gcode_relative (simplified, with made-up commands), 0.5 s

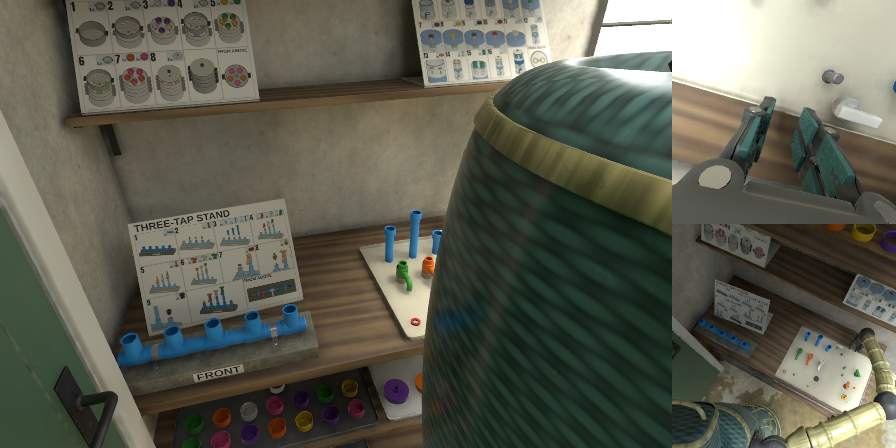R 817 -569 75, 0 0 -100, 18 98 1, 32. Base. Camera -90 328 722, 81 -34 -48, -41 -91 -4

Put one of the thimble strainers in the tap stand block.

G91 G1 X-1.5 Y6.5 Z1.0 A-0.3 B0.3 C-0.5 S31.8
